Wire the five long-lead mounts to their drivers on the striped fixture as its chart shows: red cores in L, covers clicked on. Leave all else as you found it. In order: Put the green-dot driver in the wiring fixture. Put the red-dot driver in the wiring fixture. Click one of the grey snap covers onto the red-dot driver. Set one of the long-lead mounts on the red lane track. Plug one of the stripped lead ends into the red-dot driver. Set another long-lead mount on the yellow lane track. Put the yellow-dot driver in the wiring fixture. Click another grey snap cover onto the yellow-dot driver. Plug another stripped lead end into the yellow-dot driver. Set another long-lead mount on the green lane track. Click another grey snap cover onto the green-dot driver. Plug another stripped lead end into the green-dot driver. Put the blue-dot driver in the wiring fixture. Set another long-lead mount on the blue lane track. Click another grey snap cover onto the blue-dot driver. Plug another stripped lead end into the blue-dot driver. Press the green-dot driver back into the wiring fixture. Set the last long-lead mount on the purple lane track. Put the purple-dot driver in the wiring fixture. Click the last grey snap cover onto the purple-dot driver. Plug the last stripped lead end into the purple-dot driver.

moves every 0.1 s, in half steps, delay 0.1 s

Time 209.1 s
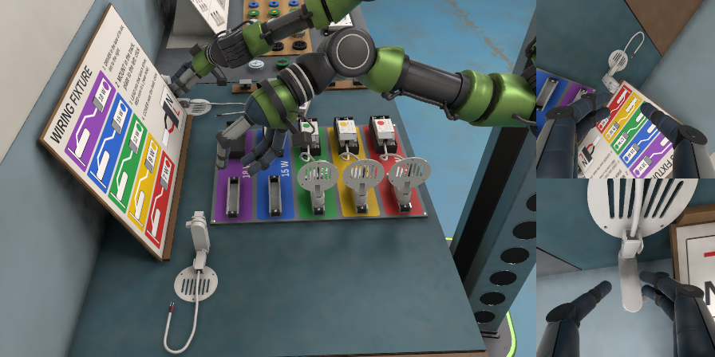C544 R430671527418557494503494400039t500472646i512527646m488529647e551595514 L482624393447584487430448450040t500529645i512472646m488472646e608607405

Rt500506500i500494500m500493500
Rt500512500i500488500m500487499
Ri500489500m500486499
Rt500505498i500496499m500495498
Rt500511494i500493496m500491496
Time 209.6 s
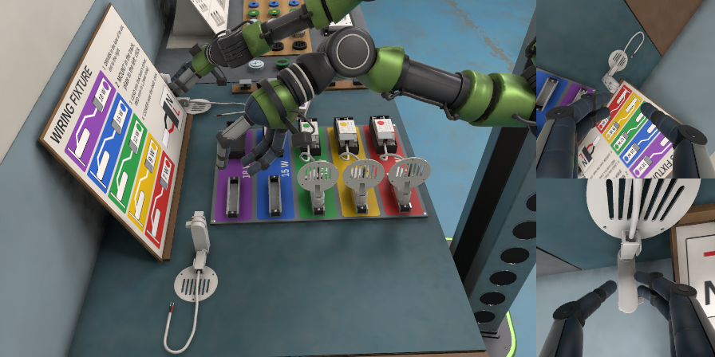C544 R430671526418557494503494400022t500481646i512518647m488520647e551595514 L482624393447584487430448450040t500529645i512472646m488472646e608607405

Rt500520489i500487494m500484493
Rt500524487i500483492m500480491
R503492501t500523488i500481492m500479491
R504484500500502500500t500524488i500478490m500476490
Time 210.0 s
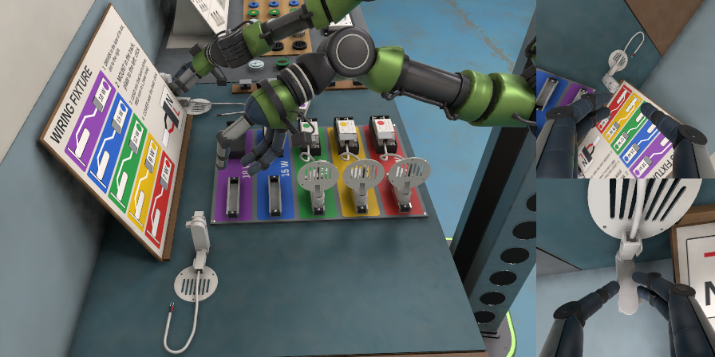C544 R430671527418557494503494400018t500484643i512517645m488520646e551595514 L482624393447584487430448450040t500529645i512472646m488472646e608607405

R509468500500506500500m500475490
R517456499497512497500t500523489
R536454497487528491500
R552458485477542482500
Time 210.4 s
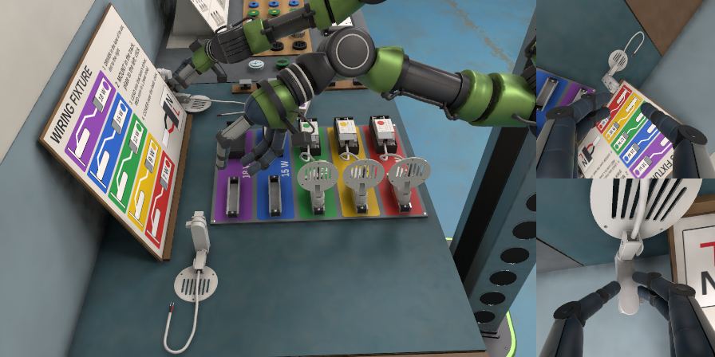C544 R431667527418558496500494400017t500485642i512517646m488520646e555597514 L482624393447584487430448450040t500529645i512472646m488472646e608607405

R566466461465554472500
R572474432456558465500
R568478399447554460500
R565482372442548460500
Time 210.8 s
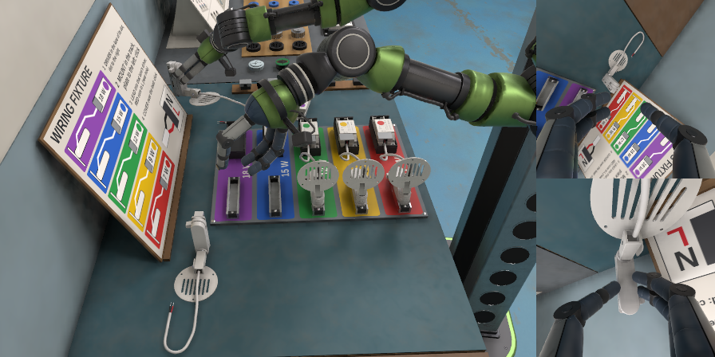C544 R440661522427568507472479406017t500485642i512517646m488520646e560600511 L482624393447584487430448450040t500529645i512472646m488472646e608607404

R559484355441542463500
R558488346440538466500
R554490344443536467500
R558494346443534467500t500522490i500477489m500475489
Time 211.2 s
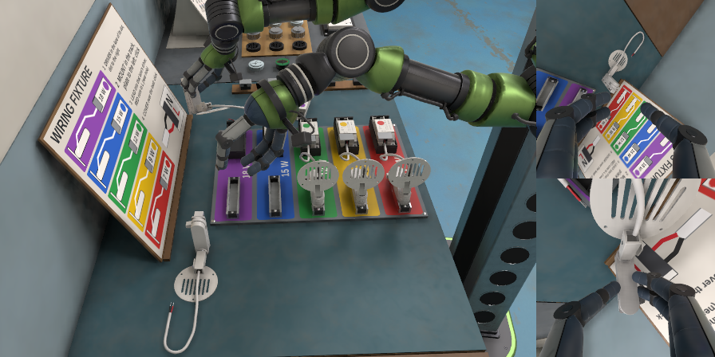C544 R451659500443582499443460428017t500485642i512517646m488520646e556597505 L482624393447584487430448450040t500529645i512472646m488472646e608607404

R563498348447532465500
R570504354448530462500
R578510357450530461500
R585516363451528461500
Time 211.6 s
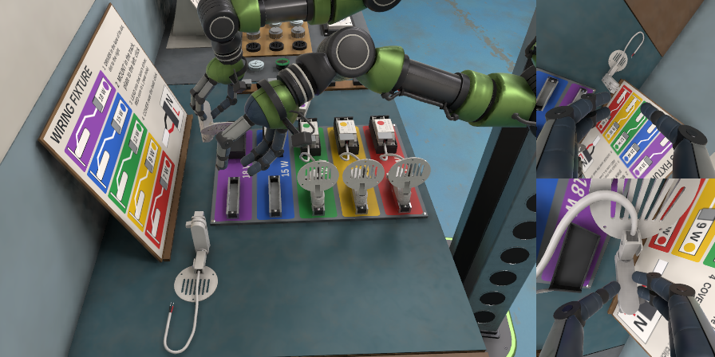C544 R461659474458589482423455454017t500484643i512517646m488520646e554595501 L482624393447584487430448450040t500529645i512472646m488472646e608607404

R594522368453528460500
R598526372455528459500
R601528375457528458500
R600526378459528457500
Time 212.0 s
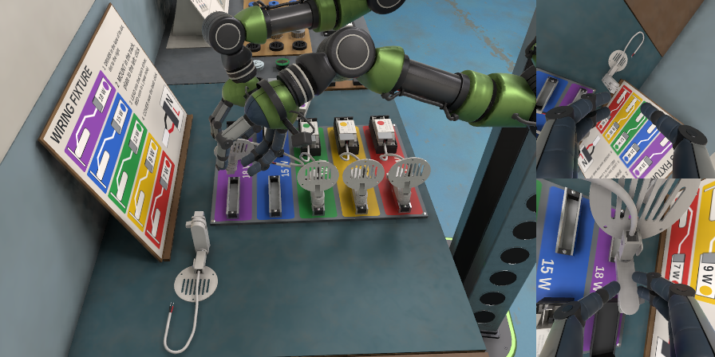C544 R476663450474589463409465479017t500484643i512517646m488520646e555595498 L482624393447584488430448450040t500529645i512472646m488472646e608607404

R596526386462526460500
R586524404468524464500
R563520432477518473500
R541512459485512482500
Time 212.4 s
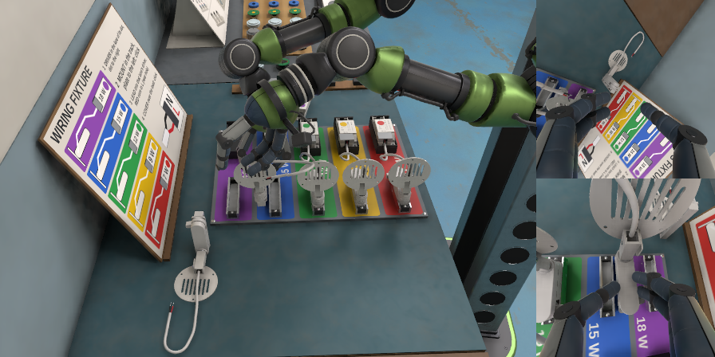C544 R492667430486584447401484499017t500484643i512517646m488520646e558596495 L482624393447584488430448450040t500529645i512472646m488472646e608607404

R520506482
hold
Rt500521491i500476488m500475489
hold
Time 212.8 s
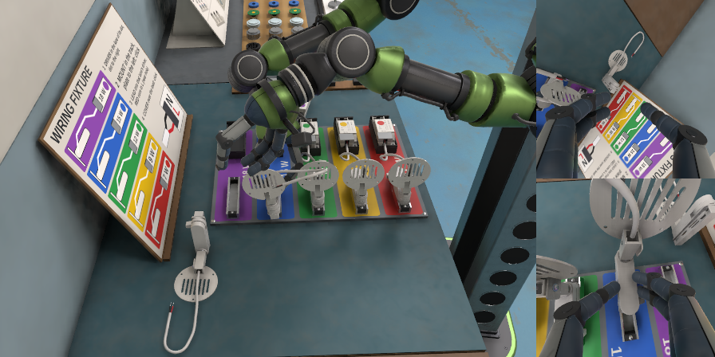C544 R497669425490582443401491505017t500484643i512517646m488520646e559597494 L482624393447584488430448450040t500529645i512472646m488472646e608607405

hold
hold
hold
hold
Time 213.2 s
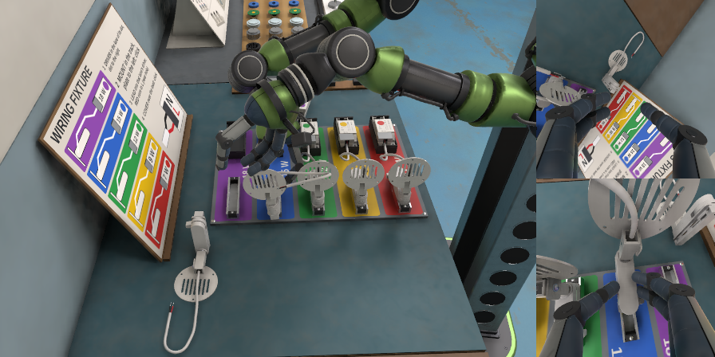C544 R497669425490581443400492505017t500484643i512517645m488520646e559597494 L482624393447584488430448450040t500529645i512472646m488472646e608607405

hold
hold
hold
L501498497
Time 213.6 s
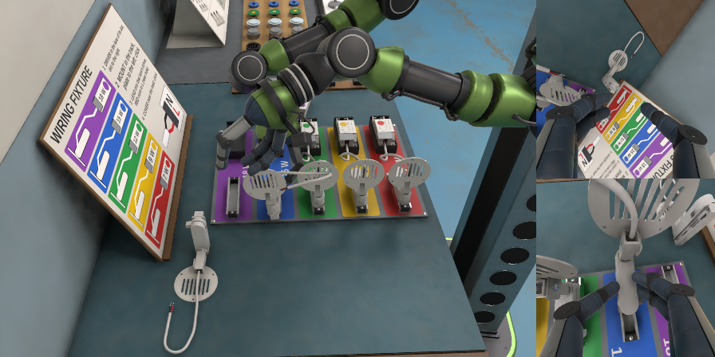C544 R497669425490581443400492505017t500484643i512517645m488520646e559597494 L482624393447584488430448450040t500529645i512472646m488472646e608607405

R503496501 L500498489
R501490502500500496500 L497498469
R500482500500500491500 L495500450
R496470500501500482500 L494500434
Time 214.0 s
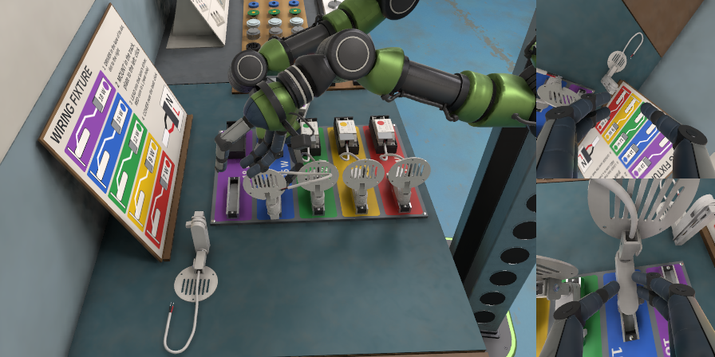C544 R497668425490582443400492505017t500484643i512517645m488520646e559597494 L482624391447584488430448450040t500529645i512472646m488472646e608607405

R496462500499500474500 L493498431
R494460501500500467500 L495496445
R494462501501500462500 L497496464
R494468501501500462500
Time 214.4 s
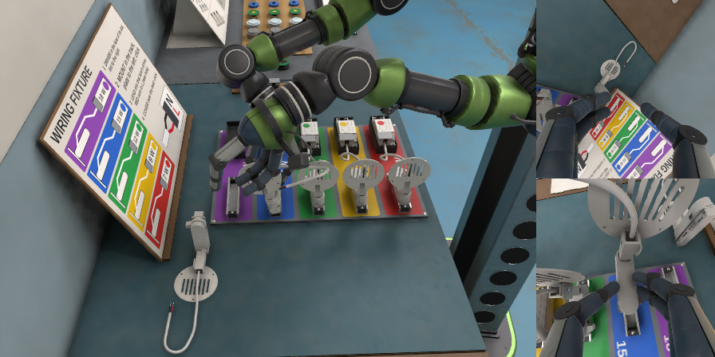C544 R496663425501582443400505505017t500484643i512517645m488520646e553593492 L480624380447584488430449450040t500529645i512472646m488472646e605607409

R497472503501500464500 L502498495
R499476503500500471500
R502482504501500482500
R503488503500500491500
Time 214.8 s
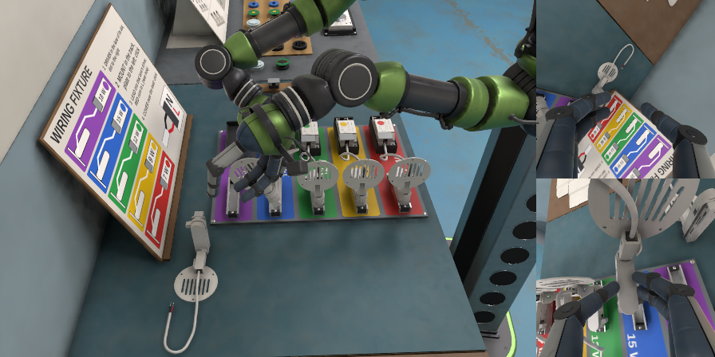C544 R495659425518581443403526506017t500484643i512517645m488519646e540582489 L480624378447584488430449450040t500529645i512472646m488472646e605607409

hold
hold
hold
L503498501
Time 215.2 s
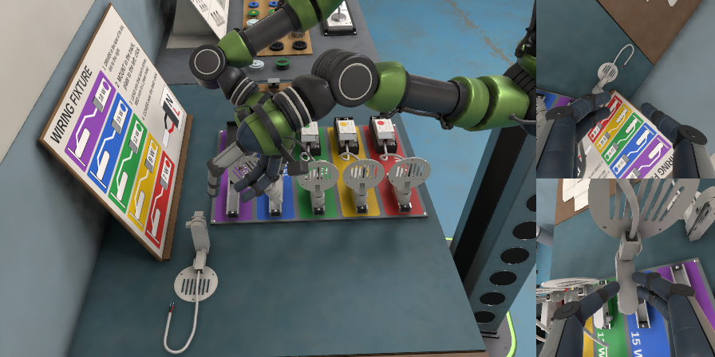C544 R495657425521580444405529506017t500484643i512517645m488519646e538579488 L480624378447584488430448450040t500529645i512472646m488472646e605607409

Rt500521492i500476487
hold
hold
Rt500523490
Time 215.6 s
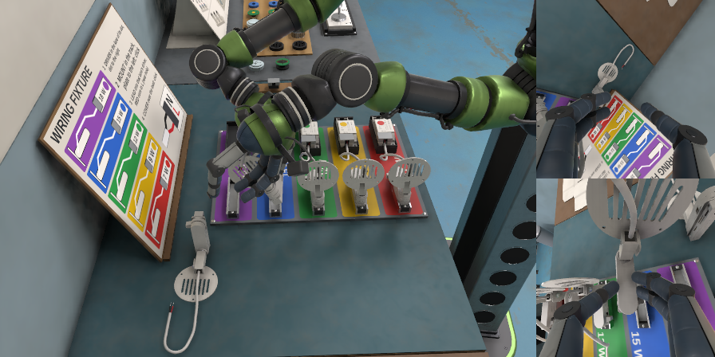C544 R495658425521580444405529506018t500483644i512516645m488519646e538579488 L480624378447584488430448450040t500529645i512472646m488472646e605607409

hold
hold
hold
hold
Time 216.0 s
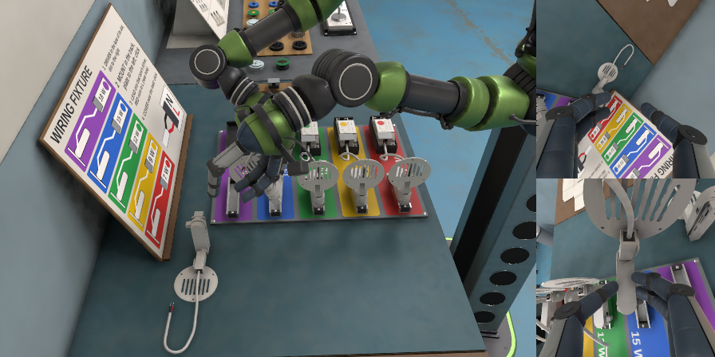C544 R495658425521580444405529506018t500482644i512516645m488518645e538579488 L480624378447584488430448450040t500529645i512472646m488472646e605607409

R503498503
hold
hold
hold
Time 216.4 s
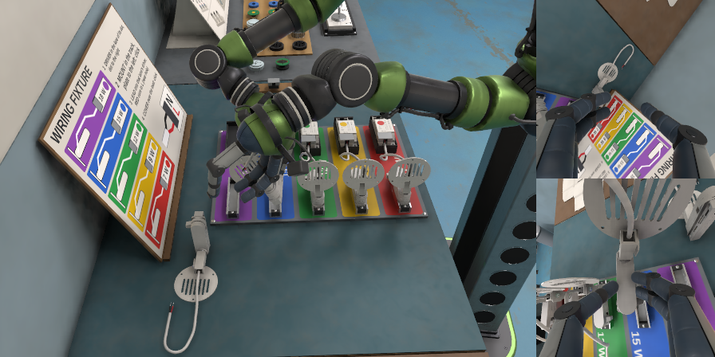C544 R495658425521580444405529506018t500482644i512516645m488518645e538579488 L480624378447584488430448450040t500529645i512472646m488472646e605607409

R502498504497502499500
R502498504497504499500
R502496504494512496500
R502496504490520493500
R500494504484526490500
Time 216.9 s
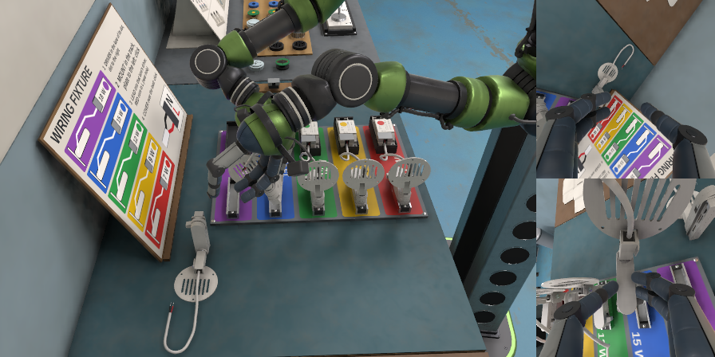C544 R495658425521579442405530508018t500482644i512516645m488518645e539580489 L480624378447584488430448450040t500529645i512472646m488472646e605607409

R501494506482530489500m500478490
R498494505481534487500
R498494505481534487500
R498494505481534487500
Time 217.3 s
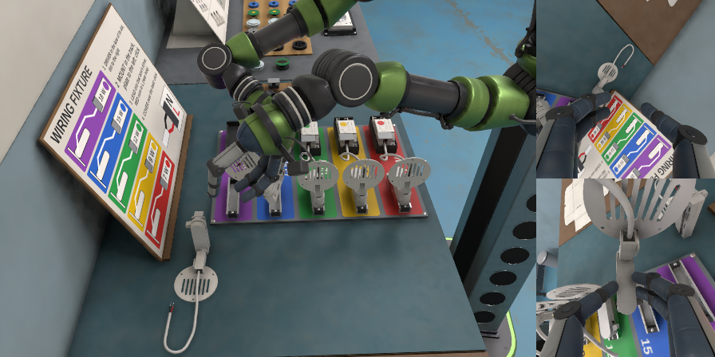C544 R495657425515572432410538520018t500482644i512516645m488518645e544587494 L480624378447584488430448450040t500529645i512472646m488472646e605607409

R500494504482534489500
R500494504482532489500
R502496504484530490500
R500496504488522492500
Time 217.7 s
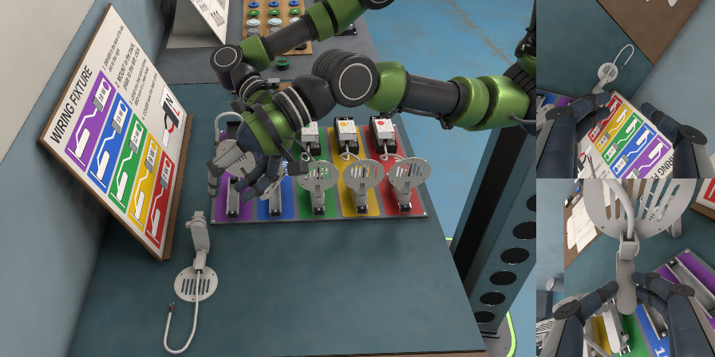C544 R494656426506564423418547533018t500482644i512516645m488518645e551593499 L480624378447584488430448450040t500529645i512472646m488472646e605607409

R502496504491514495500
hold
hold
hold
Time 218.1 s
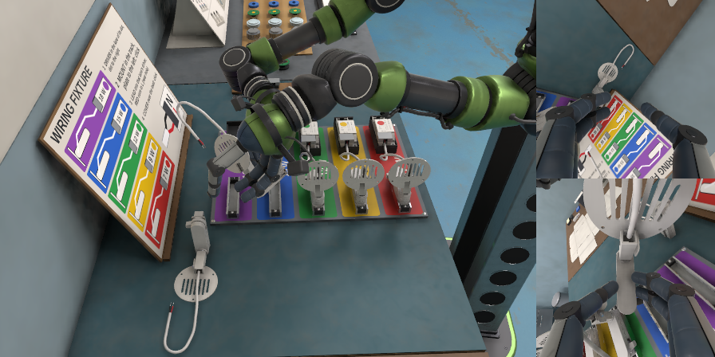C544 R494656426500560420423552538018t500482644i512516645m488518645e555596501 L480624378447584488430448450040t500529645i512472646m488472646e605607409

hold
hold
hold
hold
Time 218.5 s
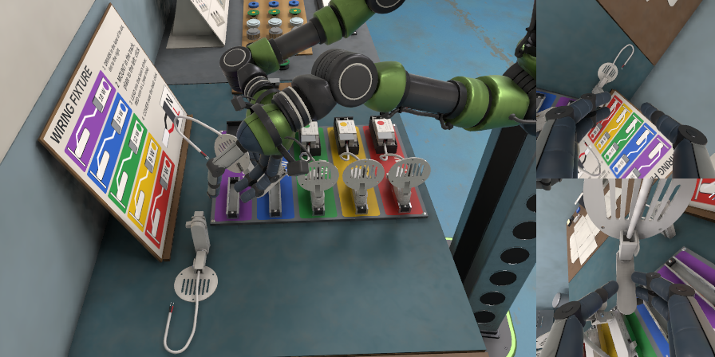C544 R494655426500559419424552538018t500482644i512516645m488518645e555596501 L480624378447584488430448450040t500529645i512472646m488472646e605607409

hold
hold
hold
hold
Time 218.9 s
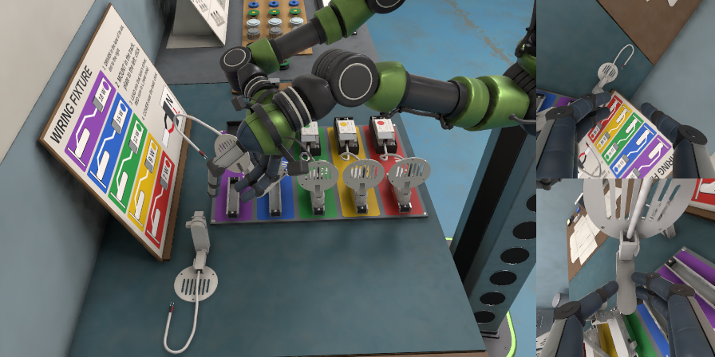C544 R494656426500559419424552538018t500482644i512516645m488518645e555596501 L480624378447584488430448450040t500529645i512472646m488472646e605607409

R503498501501500502500
R503500501502498505500
R503502501507492510500
R504504500510486517500
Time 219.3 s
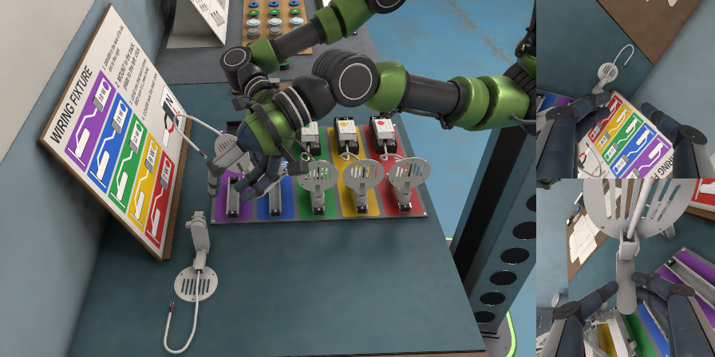C544 R494656426500560420423551538018t500482644i512516645m488518645e555596501 L480624378447584488430448450040t500529645i512472646m488472646e605607409

R504504500515482524500
R504506500517478527500
R504506500518478529500
R504506500518476529500
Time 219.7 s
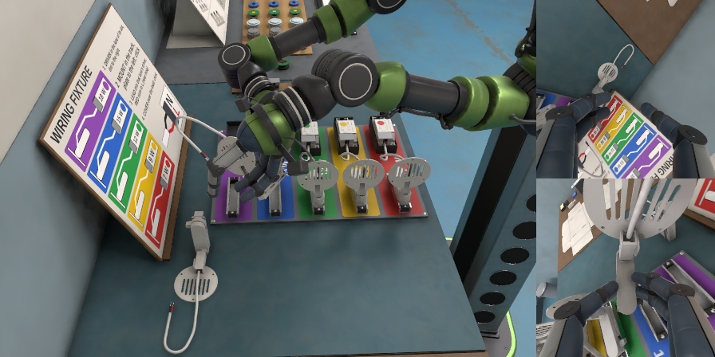C544 R494657426500565424414539534018t500482644i512516645m488518645e555596500 L480624378447584488430448450040t500529645i512472646m488472646e605607409

R506508499518476529500
R506508499518476529500
R506512499518478529500
R508518499518480529500
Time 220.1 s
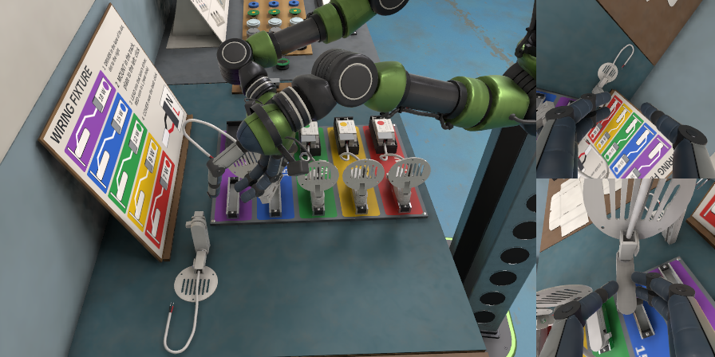C544 R494659426498573431405520524018t500482644i512516645m488518645e556596498 L480624378447584488430448450040t500529645i512472646m488472646e605607409

R510528498517480527500
R513534499516480526500
R513536499514482522500
R511534500512484521500
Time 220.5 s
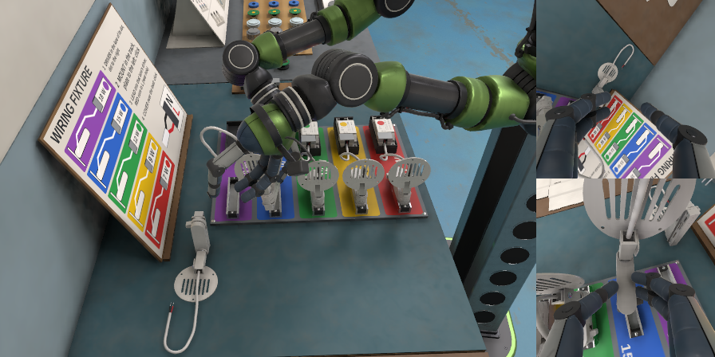C544 R496663425494578438401503514018t500482644i512516645m488518645e558596496 L480624378447584488430448450040t500529645i512472646m488472646e605607409

R509526500509488516500i500476487m500479491
R507516501507492510500
hold
hold
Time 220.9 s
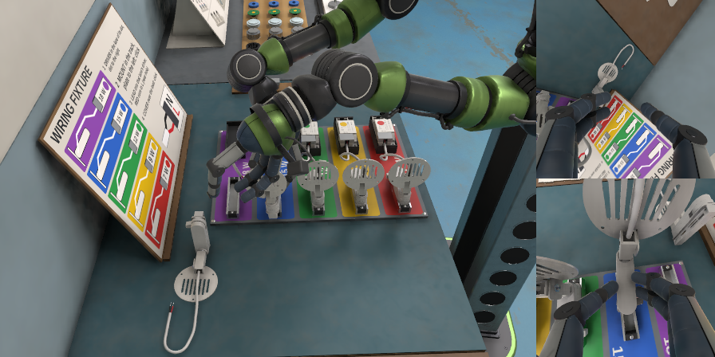C544 R497668425491581443400493506018t500482644i512516645m488518645e559597494 L480624378447584488430448450040t500529645i512472646m488472646e605607409

hold
hold
hold
R501498502498500501500
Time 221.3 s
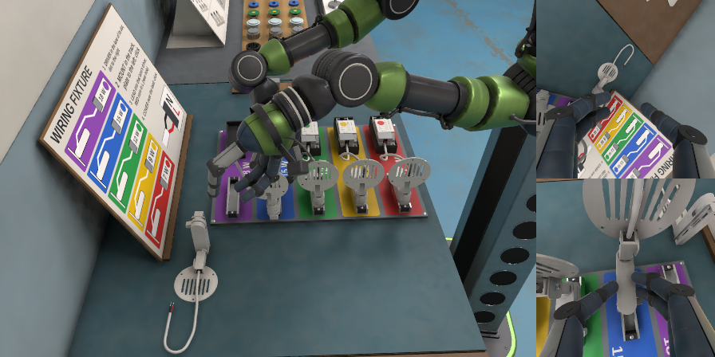C544 R497669425490582443400492505018t500482644i512516645m488518645e559597494 L480624378447584488430448450040t500529645i512472646m488472646e605607409

hold
hold
R503498501
hold
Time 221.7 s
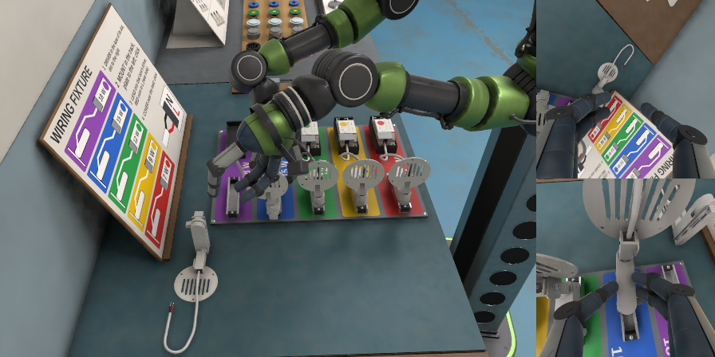C544 R497669425490581443400492505018t500482644i512516645m488518645e559597494 L480624378447584488430448450040t500529645i512472646m488472646e605607409

hold
R502498504
R502496510499498503500
R503496521498494505500
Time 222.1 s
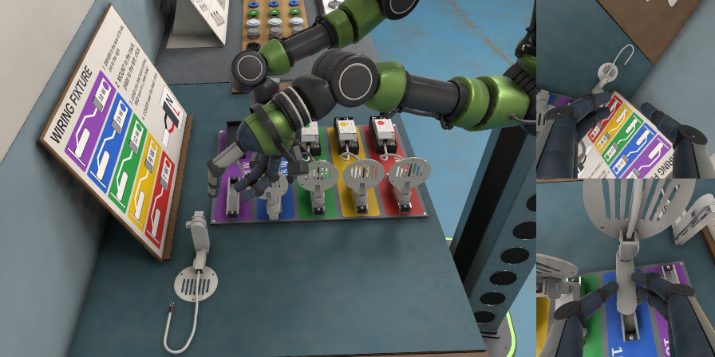C544 R497669425490581443400492505018t500482644i512516645m488518645e559597494 L480624378447584488430448450040t500529645i512472646m488472646e605607409

R503494531498490510500
R503496540496488511500
R504498542496486511500
R505506535497488508500t500528485i500480492m500478491
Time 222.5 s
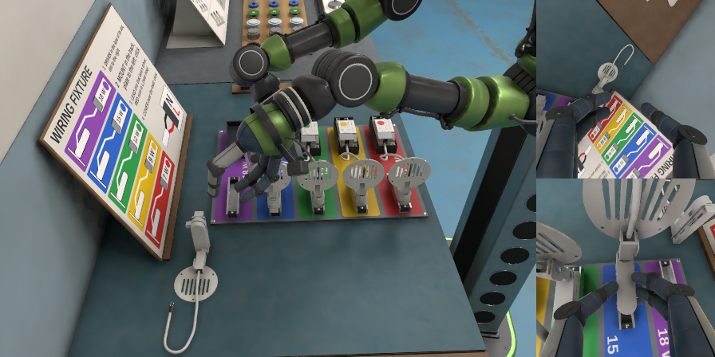C544 R497668430490580441401487500018t500482644i512516645m488518645e561598497 L480624378447584488430448450040t500529645i512472646m488472646e605607409

R504514524
R503520512
R502522505
R501522502501500502500
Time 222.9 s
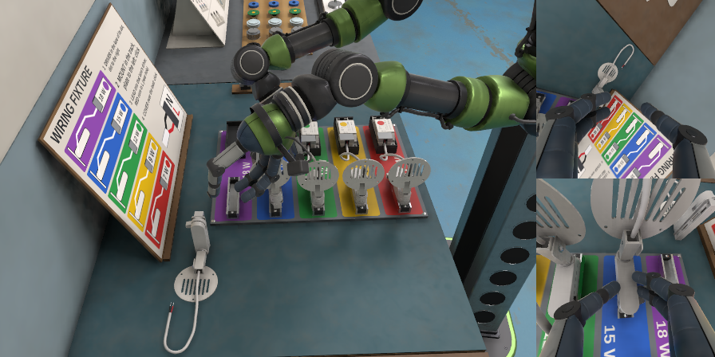C544 R497671434490579440401484496017t500485643i512517646m488520647e562599499 L480624378447584488430448450040t500529645i512472646m488472646e605607409

R503526501
R503532501
R503536501
Rt500522490i500476489m500473489
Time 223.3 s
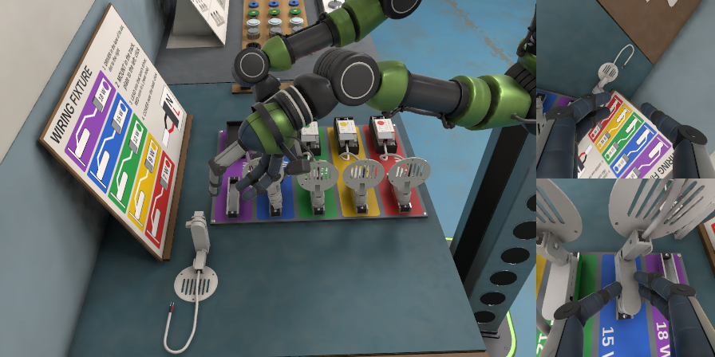C544 R497672434489578439401483496016t500488640i512520647m488522647e561599498 L481624378447584487430448450040t500529645i512472646m488472646e604607409

hold
R503524503
R503518503
R505514502
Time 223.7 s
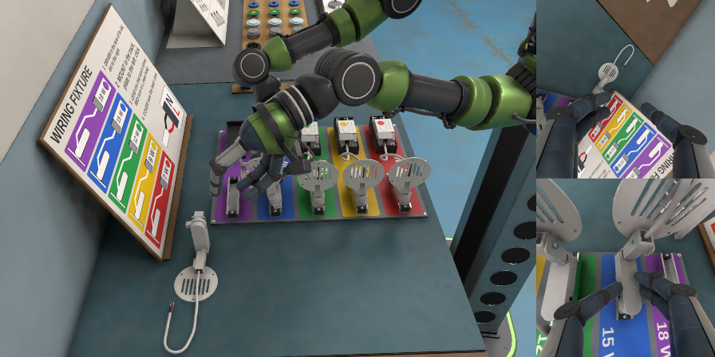C544 R497672434489578439401483497016t500488640i512520647m488523647e561599498 L481624378447584487430448450040t500529645i512472646m488472646e604607409

R505512502
hold
hold
hold
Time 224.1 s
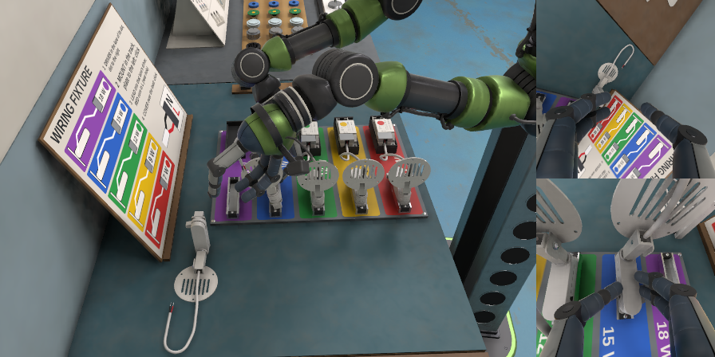C544 R497672434489579439401484496016t500488640i512520647m488523647e562599499 L480624378447584488430448450040t500529645i512472646m488472646e604607409

R503512501
R503510501
R503504501
R501498502
R501490502
R501486502
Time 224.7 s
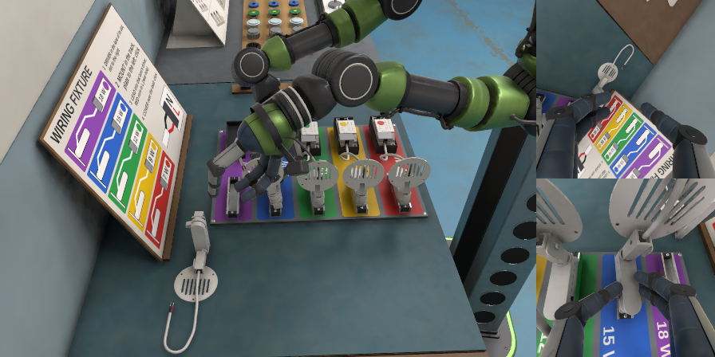C544 R497671434490579440401484496016t500488641i512519647m488523647e562599499 L480624378447584488430448450040t500529645i512472646m488472646e604607409

R500484500
hold
R500492500
hold
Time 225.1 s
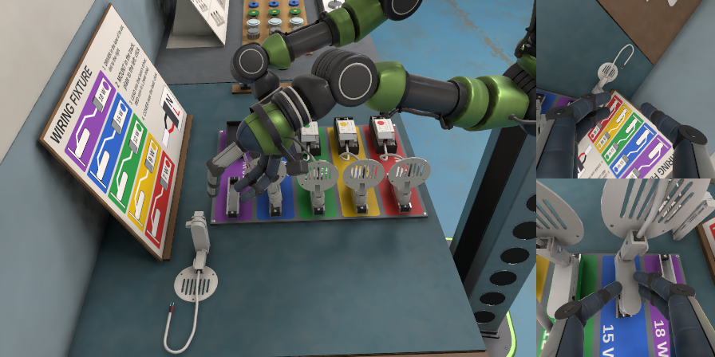C544 R497670434490579440401484496016t500487641i512519647m488522647e562599499 L480624378447584488430448450040t500529645i512472646m488472646e604607409

hold
hold
hold
hold
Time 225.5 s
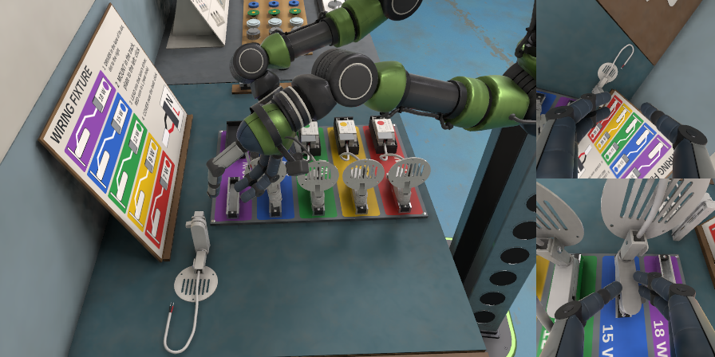C544 R497669434490579440401484496016t500487641i512519647m488522647e562599499 L480624378447584488430448450040t500529645i512472646m488472646e604607409

hold
hold
R504500500500502504500
R505500502500504509500
R509500500502506514500
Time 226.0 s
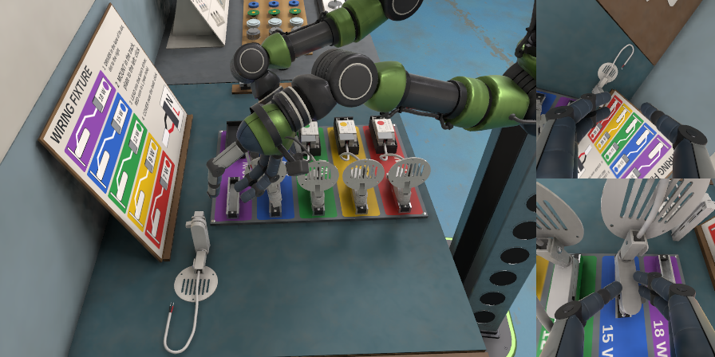C544 R497670434488579440402483496016t500487641i512519647m488522647e562599499 L480624378447584488430448450040t500529645i512472646m488472646e605607409

R510500502502508519500
R512500501503510521500
R512500501503512521500
R511498500503510521500
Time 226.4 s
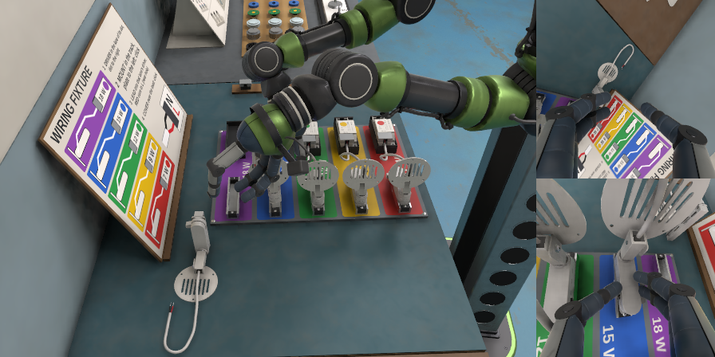C544 R498670434477579442404473500016t500487641i512519647m488522647e569603501 L480624378447584488430448450040t500529645i512472646m488472646e605607409

R509498500502508514500
R505498502500504511500
hold
R503498501
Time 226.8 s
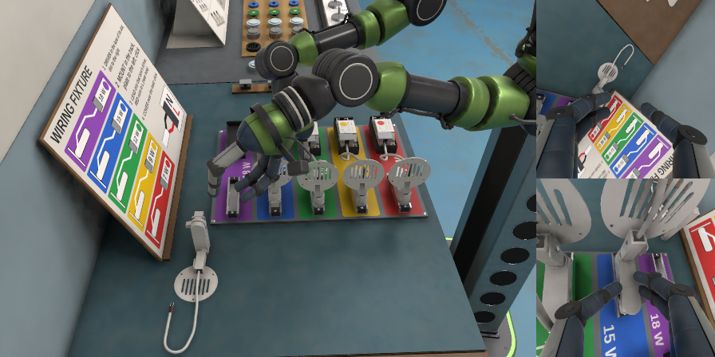C544 R499670434469577445406465504016t500487641i512519647m488522647e576605503 L480624378447584488430448450040t500529645i512472646m488472646e604607409

hold
hold
hold
hold
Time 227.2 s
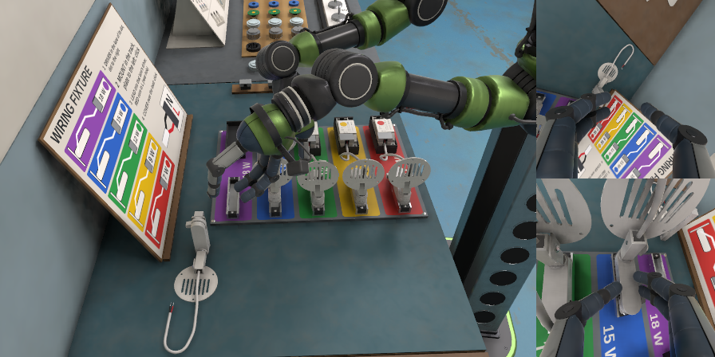C544 R499670434468577444407464504016t500487641i512519647m488522647e576605503 L480624378447584488430448450040t500529645i512472646m488472646e604607409

hold
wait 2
R503502501
R503504501499502498500
R503508501
